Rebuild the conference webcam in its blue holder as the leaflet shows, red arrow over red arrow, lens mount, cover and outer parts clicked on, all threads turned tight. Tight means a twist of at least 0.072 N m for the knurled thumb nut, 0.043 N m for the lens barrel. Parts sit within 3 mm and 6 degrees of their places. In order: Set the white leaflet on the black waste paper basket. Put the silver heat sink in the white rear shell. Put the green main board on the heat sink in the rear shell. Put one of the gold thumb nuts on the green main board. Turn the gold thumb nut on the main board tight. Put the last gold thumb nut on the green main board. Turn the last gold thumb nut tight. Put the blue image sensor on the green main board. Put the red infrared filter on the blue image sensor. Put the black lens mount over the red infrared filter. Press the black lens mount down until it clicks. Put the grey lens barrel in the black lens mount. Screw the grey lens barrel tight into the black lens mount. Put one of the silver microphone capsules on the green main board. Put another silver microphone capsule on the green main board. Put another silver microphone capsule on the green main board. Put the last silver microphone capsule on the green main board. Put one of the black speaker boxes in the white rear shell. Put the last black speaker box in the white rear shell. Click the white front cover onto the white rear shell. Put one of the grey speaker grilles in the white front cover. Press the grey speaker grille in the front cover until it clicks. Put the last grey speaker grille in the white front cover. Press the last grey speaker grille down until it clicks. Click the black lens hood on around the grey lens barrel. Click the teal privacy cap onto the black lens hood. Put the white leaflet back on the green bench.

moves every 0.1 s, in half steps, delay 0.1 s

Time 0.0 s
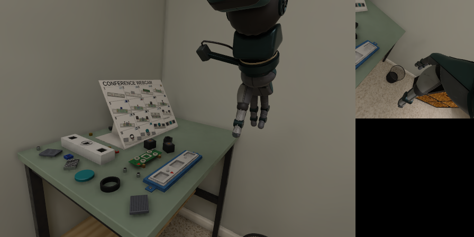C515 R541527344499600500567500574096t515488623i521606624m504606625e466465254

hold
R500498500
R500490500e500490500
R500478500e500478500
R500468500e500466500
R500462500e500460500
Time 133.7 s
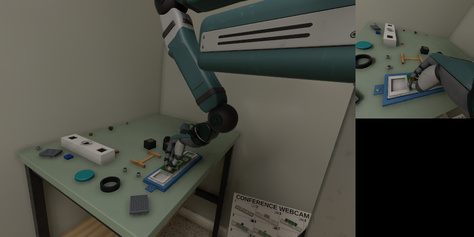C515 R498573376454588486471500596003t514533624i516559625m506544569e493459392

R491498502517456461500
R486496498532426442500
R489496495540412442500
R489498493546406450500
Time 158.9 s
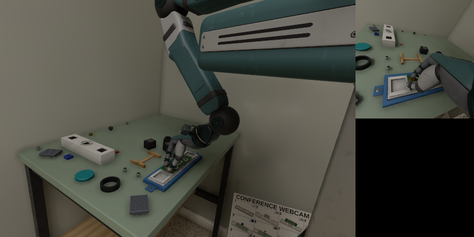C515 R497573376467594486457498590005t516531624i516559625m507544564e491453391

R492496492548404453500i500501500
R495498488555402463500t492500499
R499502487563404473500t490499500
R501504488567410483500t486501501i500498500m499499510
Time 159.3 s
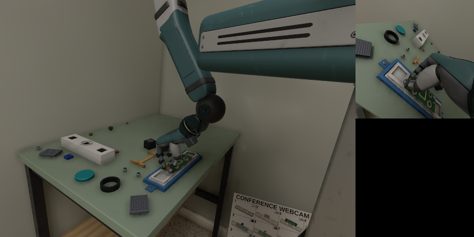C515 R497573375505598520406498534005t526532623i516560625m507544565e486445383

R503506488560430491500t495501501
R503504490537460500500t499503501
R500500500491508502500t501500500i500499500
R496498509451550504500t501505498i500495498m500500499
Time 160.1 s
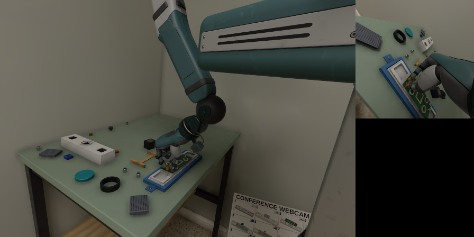C515 R497573376504599513409499542003t514533624i516557625m506543572e487443385

R513502507454594550500t502507498i500494498m500500497
R513504506460586556500t501505499i500496499m500500499
R512504501473568555500t500501500i500499500m500500501
R508504500488540538500t500498500i500501500m500500502
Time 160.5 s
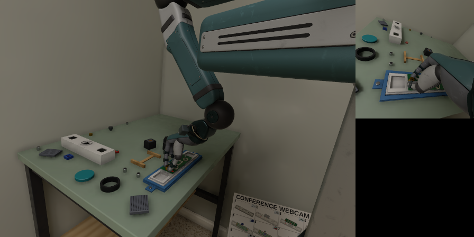C515 R497573376468594485458500591003t514533624i516558625m506544569e491452391

R499500502503492495500t500497500i500502500
R491498502520450456500
R488496499532424442500i500501500
R487496494542410445500
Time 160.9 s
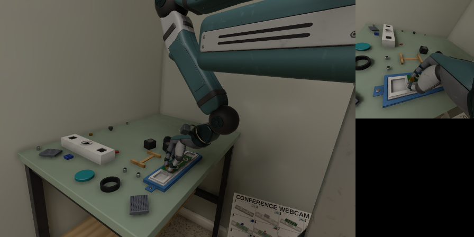C515 R497573376474596487451498587008t516529624i516559625m506544571e491448390

R490496491550404453500
R494498490555402463500t492502499
R499502487563404471500t489502499
R501504488567412483500t486502501i500499501m500500503
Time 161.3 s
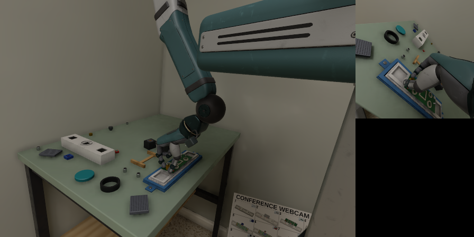C515 R497573375505598519406498534005t530532623i516560625m506544571e486445383

R503504490562428492500t484499502
R502504499542458499500
R499504504494506500500t494497501i500498500
R494498509453550504500t500505499i500493498m500500499
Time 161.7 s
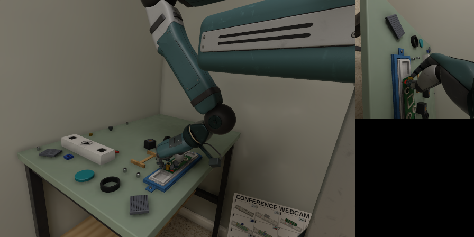C515 R497573375496585552400500493004t517533624i516560626m506544574e483454380

R496498514435576512500t503510497i501490496m500500497
R501498513435590520500t505513496i502490496
R505500512438596529500t506513496m500500497
R508500510446596540500t505513496i502490497m500500497
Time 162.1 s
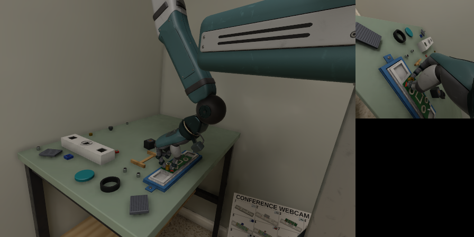C515 R497573376504599513409498542003t515533624i516557625m506544572e487443385

R511502507454594550500m500500497
R513504506462586556500m500500497
R514504502473568555500t504512496m500500497
R510504501484546545500
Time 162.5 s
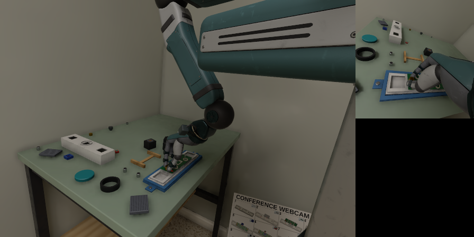C515 R497573376468594485458500591002t517533624i516558625m506544568e491452391

R506502500493524525500t504512496m500500497
hold
hold
Rm500501498
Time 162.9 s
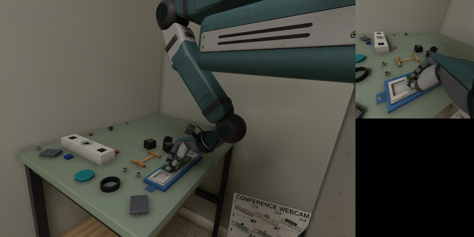C515 R498573376446583488479500598002t518534624i517558625m506544565e493463392

R498500499503496497500t503509497i501492497
R494498500509474473500t501503499i500497499m500500501
R489496501520448449500t500499500i500501500m500499501
R486494498530426442500t500497500i500504500
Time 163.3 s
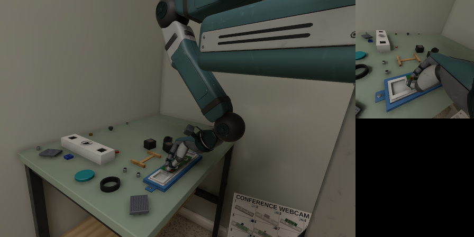C515 R498573376459590487466499594004t519532624i516558625m506544564e492454392

R487496494538412444500
R490498491546406452500t499498500
R493498488554402460500
R495500486562404471500i499502500m500500501
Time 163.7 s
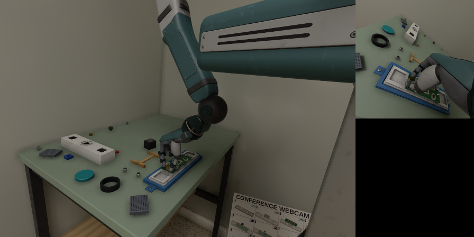C515 R497573376498600501421498561007t519530624i517561625m506544564e489444387

R498504485565410480500t496504500i499497500m500500510
R502506486560428491500
R504506491546452500500
R500502500502498501500t499501499i500498499
